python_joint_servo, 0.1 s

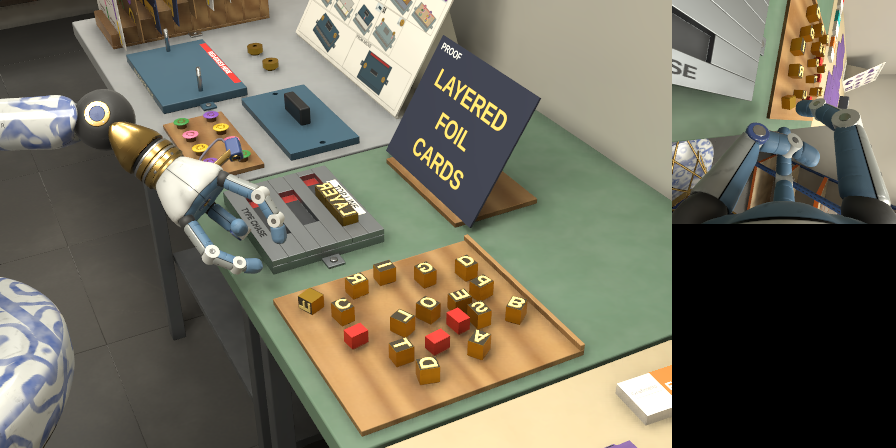R joints -80 99 -83 127 62 42 88, 449 -101 48, 20 -83 -52, -54 -54 65, 36, tips 0 28 103, 21 12 147, -22 12 146. Torso joints 540. Base. Camera -186 -798 689, 62 56 -54, 65 -76 -4
arm.servo_j([-1.394, 1.720, -1.452, 2.213, 1.081, 0.727, 1.527])
arm.gripper.move(0.036)
arm.move_thumb(0.000, 0.028, 0.103)
arm.move_index(0.021, 0.012, 0.147)
arm.move_middle(-0.022, 0.012, 0.146)
torso.move(0.540)
base.move(0.000, 0.000, 0.000)

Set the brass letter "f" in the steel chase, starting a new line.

arm.servo_j([-1.287, 1.648, -1.506, 2.208, 1.173, 0.787, 1.666])
arm.move_thumb(0.000, 0.028, 0.102)
arm.move_index(0.021, 0.012, 0.146)
arm.move_middle(-0.021, 0.012, 0.146)
torso.move(0.538)
